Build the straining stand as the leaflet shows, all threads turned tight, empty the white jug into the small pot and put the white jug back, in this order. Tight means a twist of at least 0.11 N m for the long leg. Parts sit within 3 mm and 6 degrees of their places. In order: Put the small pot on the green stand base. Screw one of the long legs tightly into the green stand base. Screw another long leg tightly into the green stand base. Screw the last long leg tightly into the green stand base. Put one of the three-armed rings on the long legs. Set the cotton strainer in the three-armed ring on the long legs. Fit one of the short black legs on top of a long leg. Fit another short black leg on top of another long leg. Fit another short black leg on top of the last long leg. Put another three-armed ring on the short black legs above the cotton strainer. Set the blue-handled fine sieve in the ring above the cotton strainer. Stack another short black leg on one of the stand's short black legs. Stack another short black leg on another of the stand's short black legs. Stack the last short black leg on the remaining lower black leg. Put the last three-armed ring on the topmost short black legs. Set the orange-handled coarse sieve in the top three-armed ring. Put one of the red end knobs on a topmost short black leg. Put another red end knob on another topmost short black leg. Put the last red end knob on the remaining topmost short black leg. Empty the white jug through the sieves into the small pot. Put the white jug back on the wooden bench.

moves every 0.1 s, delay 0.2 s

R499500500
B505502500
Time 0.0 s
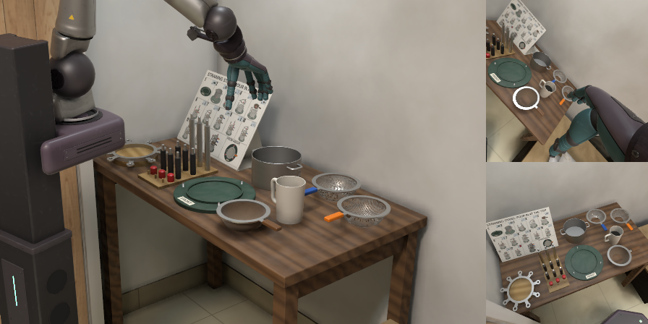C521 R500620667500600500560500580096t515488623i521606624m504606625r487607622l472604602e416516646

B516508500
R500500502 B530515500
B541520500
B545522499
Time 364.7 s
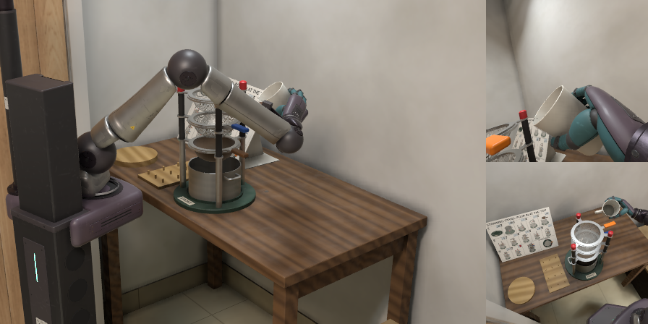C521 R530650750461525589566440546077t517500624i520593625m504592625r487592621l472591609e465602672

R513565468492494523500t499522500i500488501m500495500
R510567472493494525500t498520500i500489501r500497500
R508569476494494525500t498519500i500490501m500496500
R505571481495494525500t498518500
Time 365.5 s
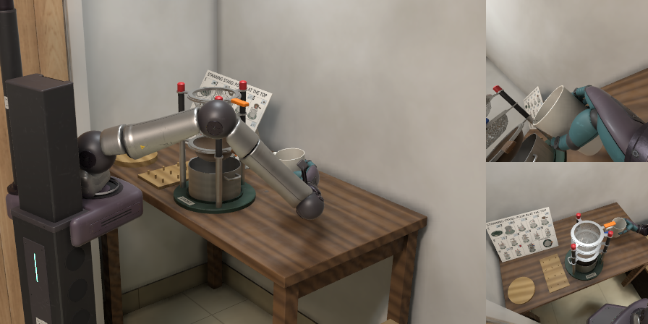C521 R537695731440509579578487561078t517500624i520593625m504593625r487592621l472591609e484633668

R499534498499499505500t499520500
R499521499t499524500i500488501m501495500
R499514500t500525500
R499508500t500524500
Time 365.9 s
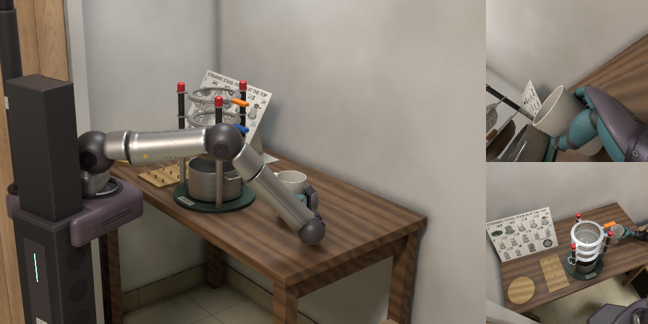C521 R537710730437503577577497563078t517500624i520593625m504592625r487592621l472591609e488649670

R499504500
Rm500494500
hold
hold
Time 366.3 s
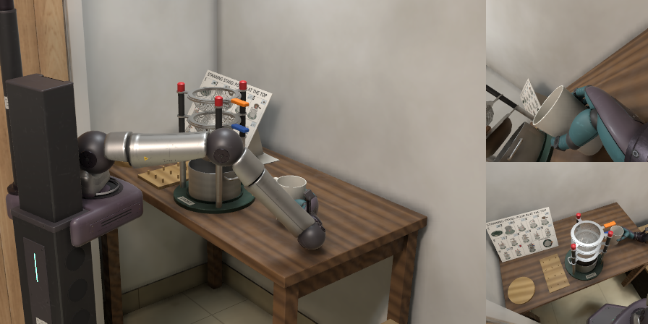C521 R537714730437503577577497563078t517500624i520593625m504593625r487592621l472591609e488652670

hold
Rt499512501i500494501m500497500r500498500l500499500
Rt499500500i500499500m500499500r500500501l499500500
Rt500498500i500502500m500502500r500502500l500502499
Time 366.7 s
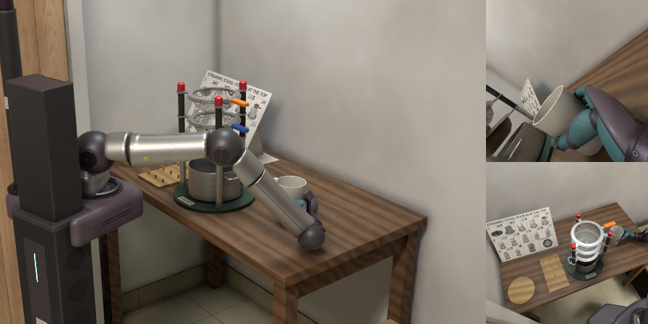C521 R537714730437503577577497563078t517500624i520594625m504592625r487592621l472591609e488652670

Rt500497500i500504500m500505500r500505500l500503499
R498500500t499492500i500510500m500511500r500511499l499512495
Rt498489498m500512500r500512500l500513494
Rt498493499i501506499r500509500
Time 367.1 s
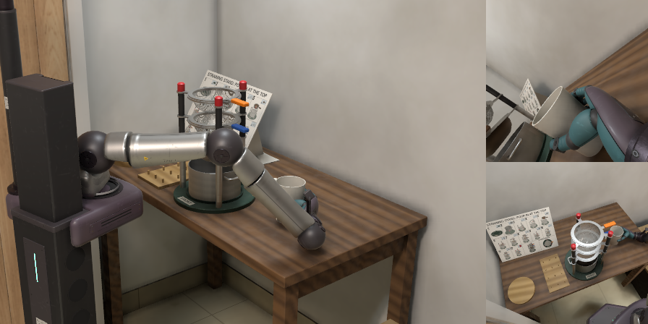C521 R537714730437503577577497563086t518495624i520597625m504596626r487596622l472592608e488652670

R499499500
hold
hold
Rt500501500
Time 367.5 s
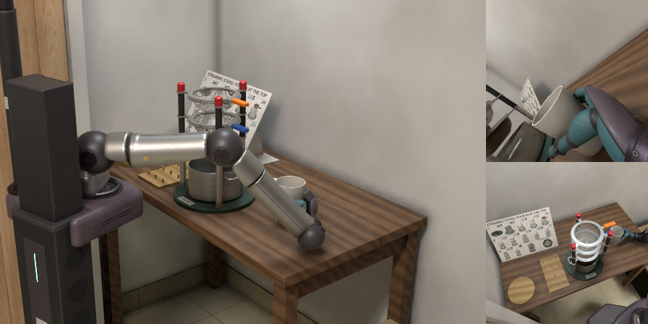C521 R537714730437503577577497563096t515487623i521606624m504606625r487607621l472604602e488652670

hold
hold
hold
hold
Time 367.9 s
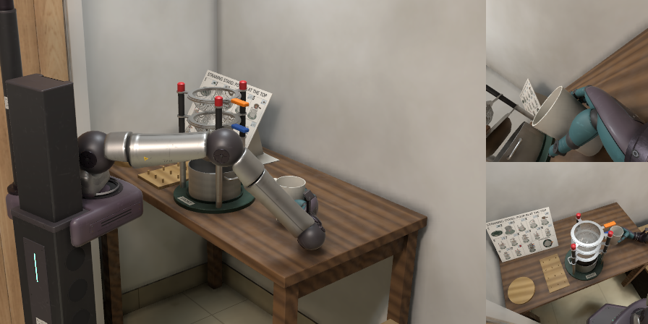C521 R537714730437503577577497563096t515488623i521606624m504606625r487607621l472604602e488652670

hold
R500499498
R503498495
R508497489
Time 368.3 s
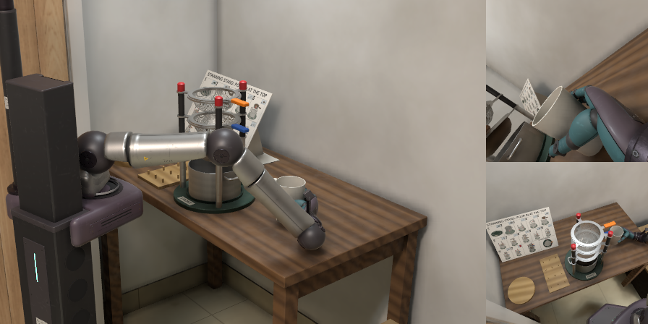C521 R537714730437503577577497563096t515488623i521606624m504606625r487607621l472604602e488652670

R514495481
R519494474
R523492470
R524487469
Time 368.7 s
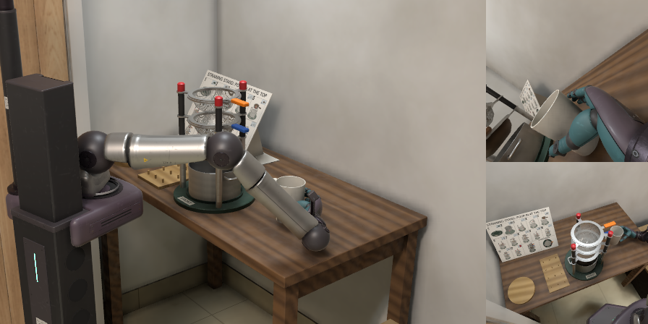C521 R540713726437503577577497563096t515488623i521606624m504606625r487607622l472604602e488654669

R523479471
R519470475
R515464480
R511464485
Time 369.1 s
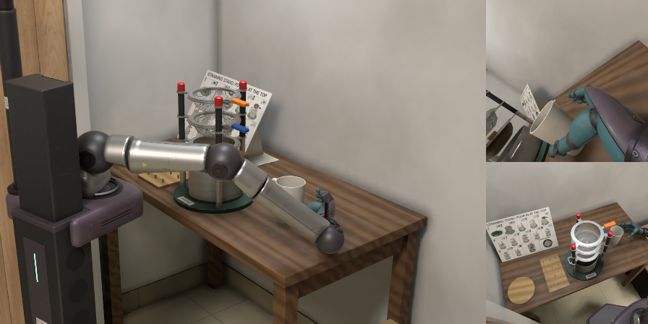C521 R549708716437504577577497563096t515488623i521606624m504606625r487607622l472604602e488661665

R507471489
R504481493
hold
hold
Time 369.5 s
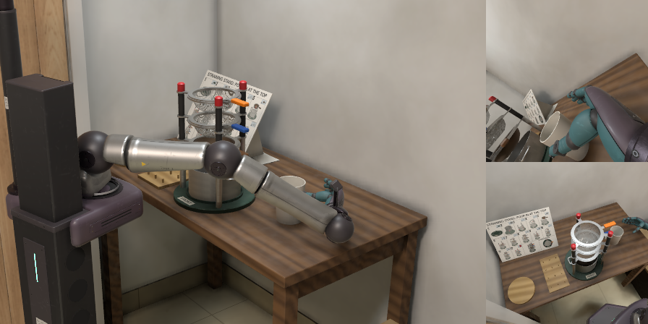C521 R553698711437504577577497563096t515488623i521606624m504606625r487607622l472604602e487658663

hold
hold
hold
hold
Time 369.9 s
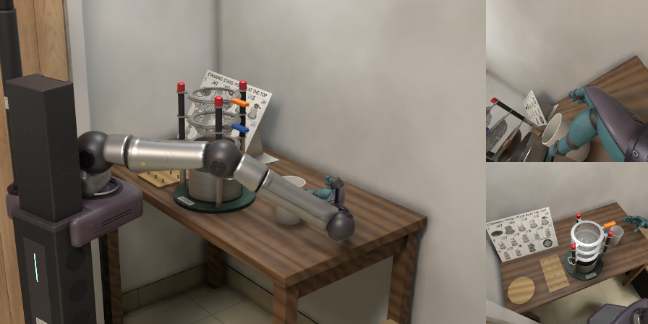C521 R553696710437503577577497563096t515488623i521606624m504606625r487607622l472604602e487658663

R498499501
hold
hold
hold
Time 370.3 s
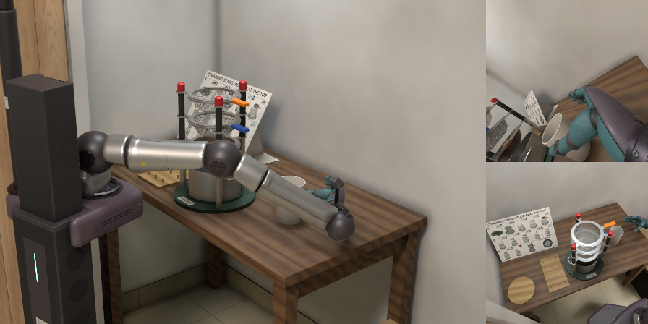C521 R553696710437503577577497563096t515488623i521606624m504606625r487607622l472604602e487658663

hold
hold
hold
hold
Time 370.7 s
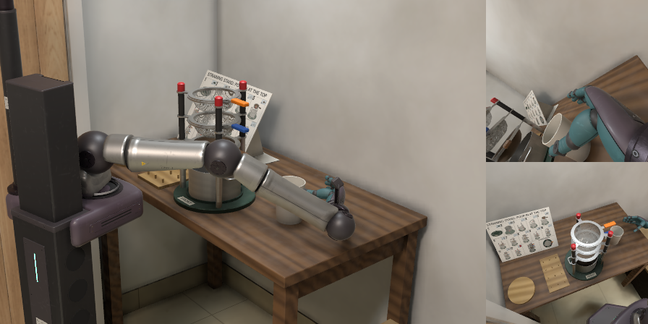C521 R553696710437503577577497563096t515488623i521606624m504606625r487607622l472604602e487657663

hold
hold
hold
hold
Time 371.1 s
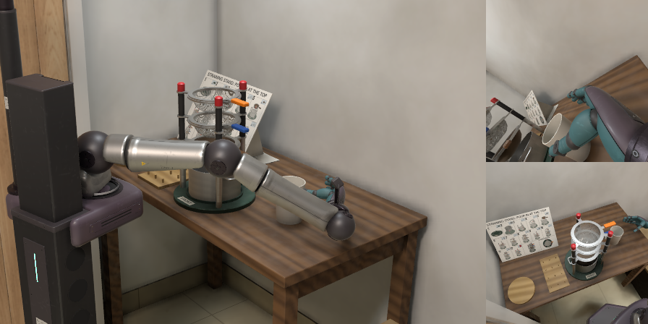C521 R553696710437503577577497563096t515488623i521606624m504606625r487607622l472604602e487657663

hold
hold
hold
hold
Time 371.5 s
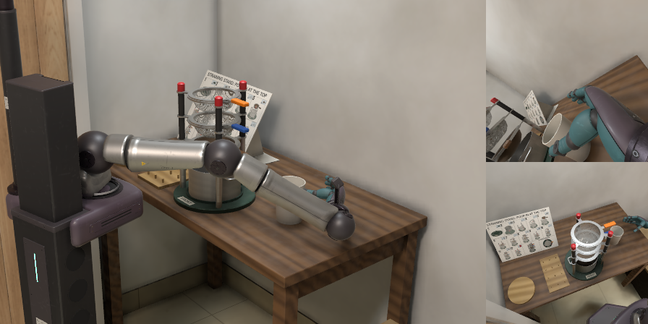C521 R553696710437503577577497563096t515488623i521606624m504606625r487607622l472604602e487657663

hold
hold
hold
hold
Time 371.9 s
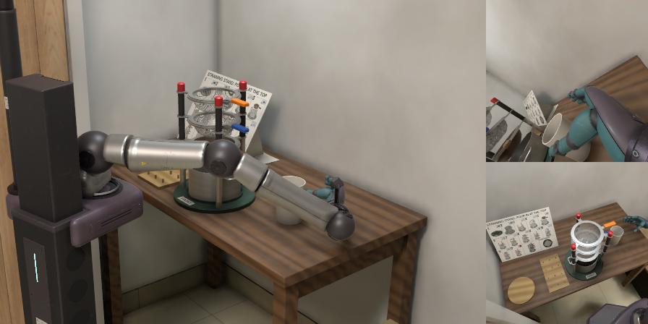C521 R553696710437503577577497563096t515488623i521606624m504606625r487607622l472604602e487657663

hold
hold
hold
hold
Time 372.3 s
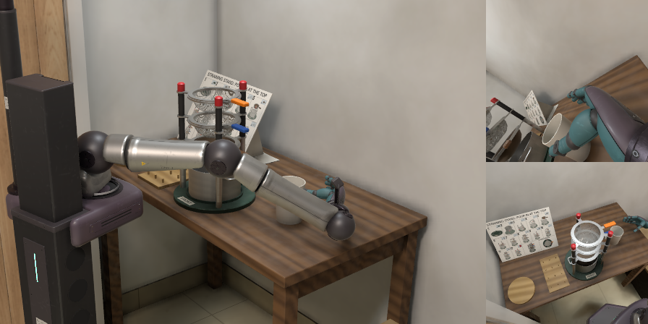C521 R553696710437503577577497563096t515488623i521606624m504606625r487607622l472604602e487657663

hold
hold
hold
hold
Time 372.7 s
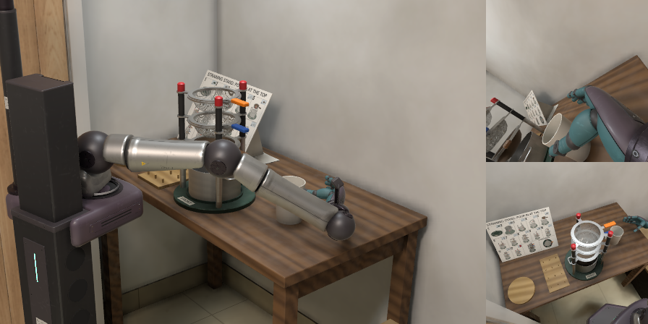C521 R553696710437503577577497563096t515488623i521606624m504606625r487607622l472604602e487657663

hold
hold
hold
hold
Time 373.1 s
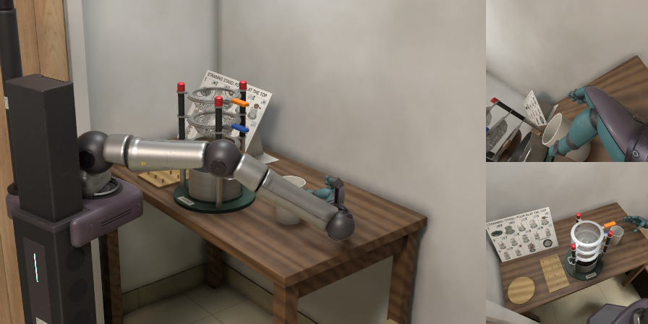C521 R553696710437503577577497563096t515488623i521606624m504606625r487607622l472604602e487657663

hold
hold
hold
hold
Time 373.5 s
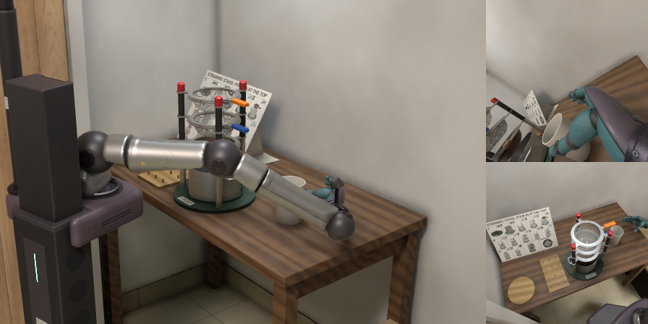C521 R553696710437503577577497563096t515488623i521606624m504606625r487607622l472604602e487657663

hold
hold
hold
hold
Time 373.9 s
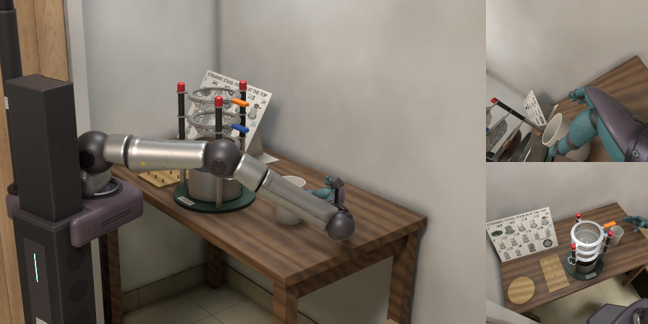C521 R553696710437503577577497563096t515488623i521606624m504606625r487607622l472604602e487657663

hold
hold
hold
hold
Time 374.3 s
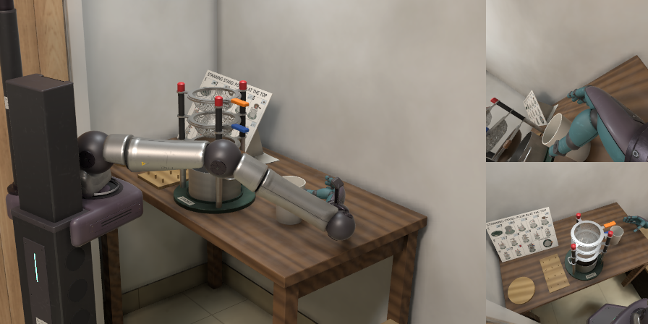C521 R553696710437503577577497563096t515488623i521606624m504606625r487607622l472604602e487657663

hold
hold
hold
hold
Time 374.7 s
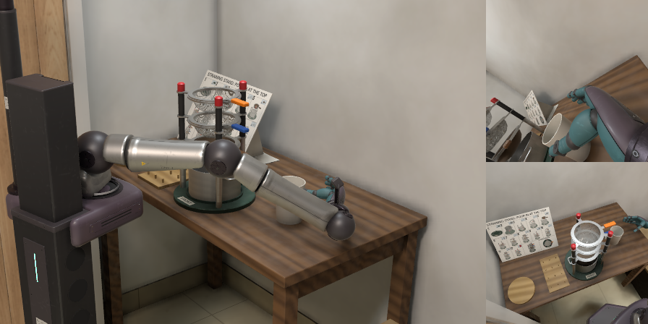C521 R553696710437503577577497563096t515488623i521606624m504606625r487607622l472604602e487657663

hold
hold
hold
hold
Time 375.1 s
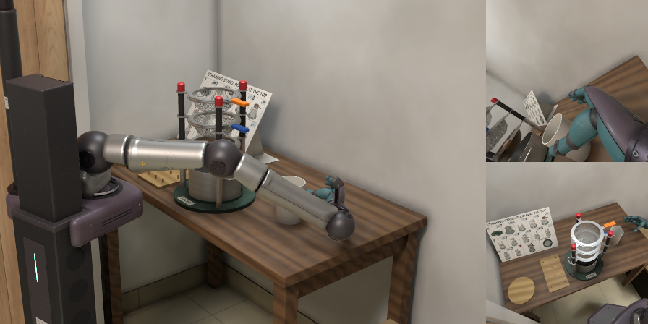C521 R553696710437503577577497563096t515488623i521606624m504606625r487607622l472604602e487657663

hold
hold
hold
hold
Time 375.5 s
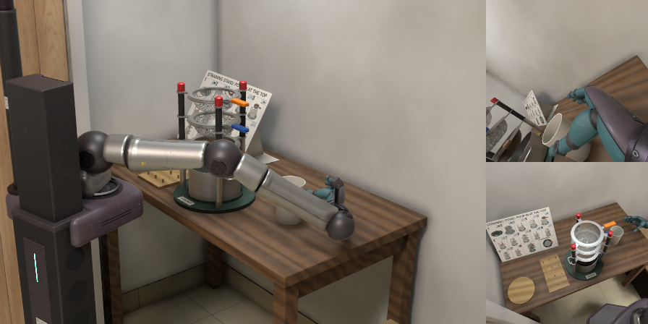C521 R553696710437503577577497563096t515488623i521606624m504606625r487607622l472604602e487657663

hold
hold
hold
hold
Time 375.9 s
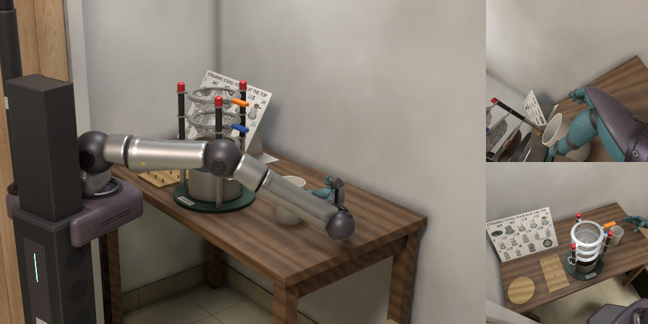C521 R553696710437503577577497563096t515488623i521606624m504606625r487607622l472604602e487657663

hold
hold
hold
hold
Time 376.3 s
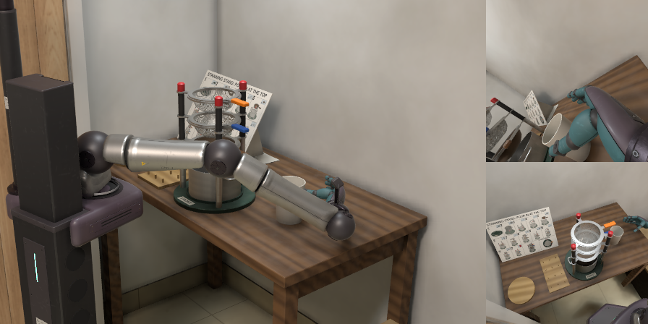C521 R553696710437503577577497563096t515488623i521606624m504606625r487607622l472604602e487657663

hold
hold
hold
hold
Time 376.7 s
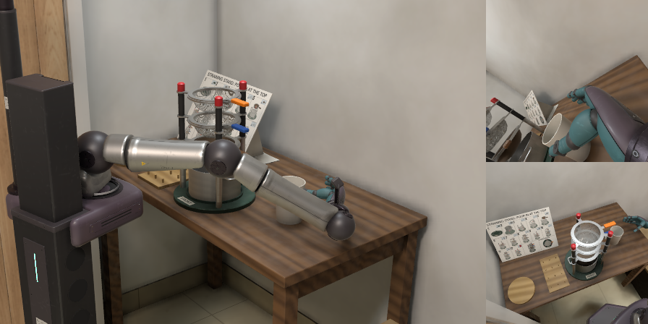C521 R553696710437503577577497563096t515488623i521606624m504606625r487607622l472604602e487657663

hold
hold
hold
hold
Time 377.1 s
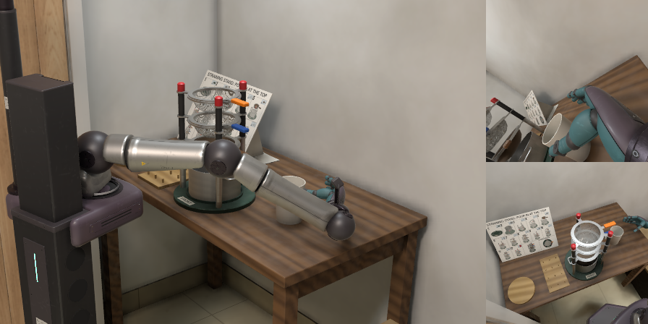C521 R553696710437503577577497563096t515488623i521606624m504606625r487607622l472604602e487657663

hold
hold
hold
hold
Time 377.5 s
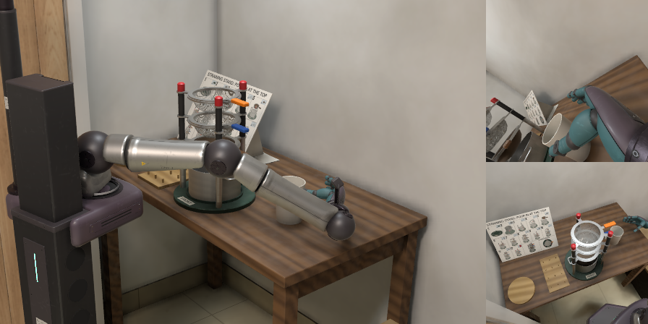C521 R553696710437503577577497563096t515488623i521606624m504606625r487607622l472604602e487657663

hold
hold
hold
hold
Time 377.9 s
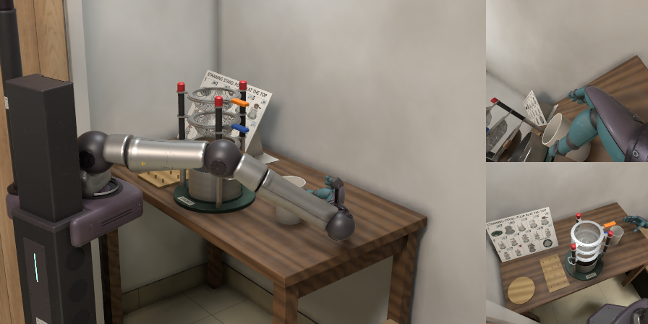C521 R553696710437503577577497563096t515488623i521606624m504606625r487607622l472604602e487657663

hold
hold
hold
hold
